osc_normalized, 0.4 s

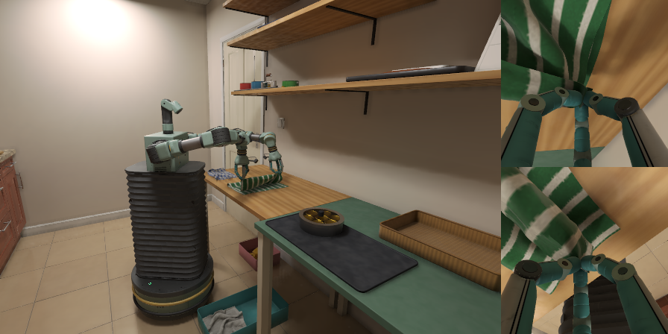R 478 9 92, 0 0 -100, -64 -77 0, 3, tips 0 -13 142, 7 -1 145, -8 -2 145. L 716 168 93, 28 -2 -96, 16 99 3, 3, tips 0 6 146, 10 -6 141, -6 -8 146. Base. Camera 632 -1552 546, -6 97 -24, 100 7 1

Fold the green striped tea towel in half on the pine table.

[-0.111, 0.158, 0.187, 0.007, 0.000, -0.001, 0.77, 0.000, 0.000, 0.000, 0.000, 0.000, 0.000, 0.000, 0.000, 0.000, -0.121, 0.161, 0.179, 0.016, 0.047, 0.001, 0.79, 0.000, 0.000, 0.000, 0.000, 0.000, 0.000, 0.000, 0.000, 0.000, 0.000, 0.000, 0.000]
